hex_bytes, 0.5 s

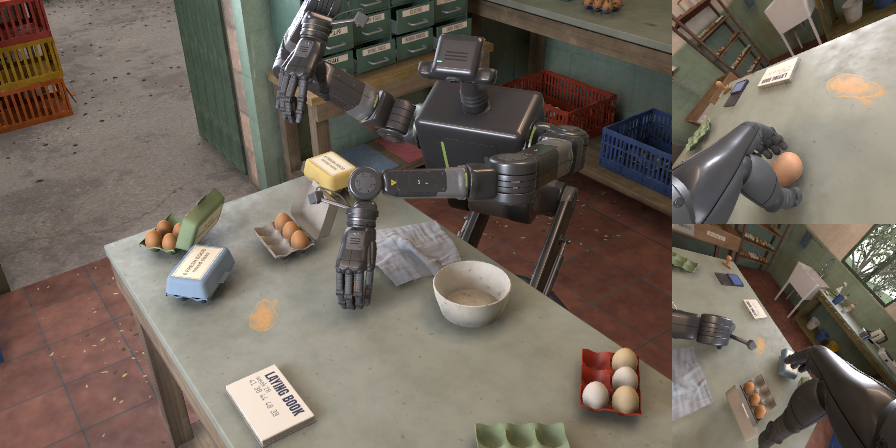R -100 614 1466, 0 100 0, -52 0 -86, 96, tips 15 -12 123, 21 106 124, 4 106 125, -13 107 122, -28 104 102. L -39 919 1207, 0 100 0, 26 0 96, 58, tips 15 -11 124, 21 -83 125, 4 -84 125, -12 -84 122, -27 -86 109. Camera 944, -4 53 85, 100 8 0

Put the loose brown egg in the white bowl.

80080080080080080000080080080080080080080080080080080080080080080080080080280080080081A8007C27FF8008417FA80083480680083D800801838800
